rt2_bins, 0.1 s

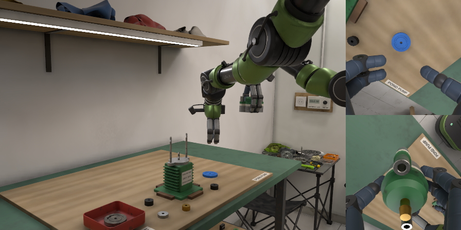R 593 -372 249, 0 0 -100, -75 66 0, 49, tips 0 -33 145, 12 33 146, -12 33 146. L 649 -191 136, 2 -3 -100, 60 -80 3, 47, tips 0 33 129, 12 -32 131, -12 -32 131. Base. Camera 60 715 366, 64 -76 -12, -76 -65 0

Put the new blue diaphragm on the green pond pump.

0 128 128 128 128 128 128 187 128 128 128 128 128 128 128 128 128 128 128 127 128 128 128 159 128 128 128 128 128 128 128 128 128 128 128 128
